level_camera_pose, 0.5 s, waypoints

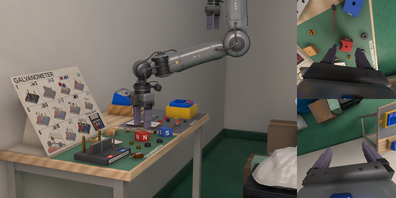R 362 25 2382, 0 100 0, -50 0 -87, 94. L -21 385 1573, 0 100 0, 58 0 -82, 57. Base. Camera 452, 0 18 98, 100 -1 0
R591506846500600500450500413094 L495596643500600500558500418057 B500500500

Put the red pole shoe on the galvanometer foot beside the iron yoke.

L495606643500600500558500418057
